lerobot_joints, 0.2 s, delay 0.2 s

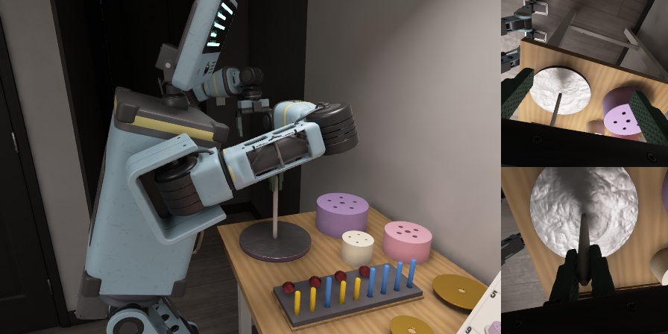R joints 126 13 -98 109 106 -81 4, 365 8 1062, 0 0 -100, 100 -1 0, 13. L joints 133 63 -92 112 115 -98 -38, 407 289 1174, 0 -16 -99, 100 0 0, 110. Torso joints 472. Base. Camera -67 -913 1478, 33 88 -33, 93 -36 -1
{"right_j1.pos": 126.0, "right_j2.pos": 12.8, "right_j3.pos": -98.3, "right_j4.pos": 108.8, "right_j5.pos": 105.7, "right_j6.pos": -80.8, "right_j7.pos": 3.8, "right_grip.pos": 12, "left_j1.pos": 133.3, "left_j2.pos": 62.8, "left_j3.pos": -91.7, "left_j4.pos": 111.5, "left_j5.pos": 114.8, "left_j6.pos": -97.7, "left_j7.pos": -37.5, "left_grip.pos": 100, "t1.pos": 472.5, "forward.pos": 0.0, "left.pos": 0.0, "turn_left.pos": 0.0}

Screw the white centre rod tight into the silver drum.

{"right_j1.pos": 130.3, "right_j2.pos": 11.7, "right_j3.pos": -103.2, "right_j4.pos": 108.8, "right_j5.pos": 108.6, "right_j6.pos": -75.4, "right_j7.pos": 52.4, "right_grip.pos": 8, "left_j1.pos": 133.3, "left_j2.pos": 62.9, "left_j3.pos": -91.7, "left_j4.pos": 111.4, "left_j5.pos": 114.8, "left_j6.pos": -97.7, "left_j7.pos": -37.7, "left_grip.pos": 100, "t1.pos": 472.7, "forward.pos": 0.1, "left.pos": -0.1, "turn_left.pos": 0.0}
